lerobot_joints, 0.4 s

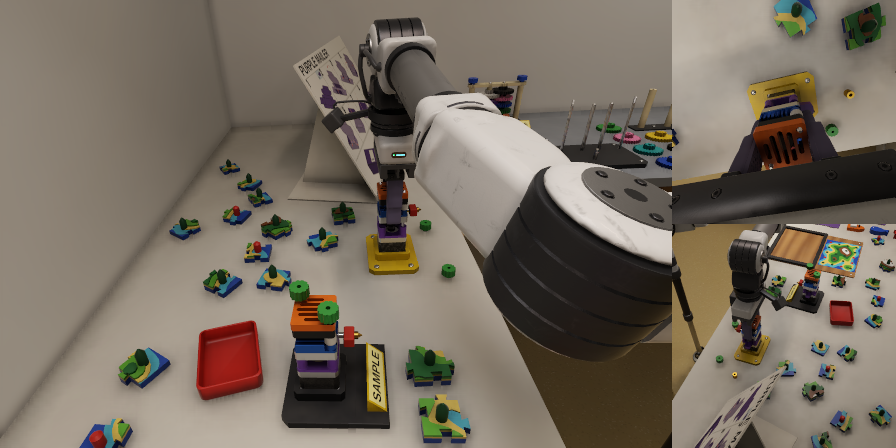R joints -12 101 78 99 77 99 -85, 630 -314 88, 1 -1 -100, -8 -100 1, 41. Torso joints 546. Base. Camera 740 219 386, -4 -86 -51, -100 8 -5
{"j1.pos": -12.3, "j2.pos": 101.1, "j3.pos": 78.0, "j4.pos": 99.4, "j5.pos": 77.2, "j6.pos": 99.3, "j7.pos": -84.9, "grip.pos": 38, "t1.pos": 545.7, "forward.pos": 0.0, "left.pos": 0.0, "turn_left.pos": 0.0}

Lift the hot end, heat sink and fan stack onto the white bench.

{"j1.pos": -11.7, "j2.pos": 104.1, "j3.pos": 75.3, "j4.pos": 96.9, "j5.pos": 74.2, "j6.pos": 101.9, "j7.pos": -84.2, "grip.pos": 29, "t1.pos": 545.8, "forward.pos": -0.2, "left.pos": 0.0, "turn_left.pos": 0.0}
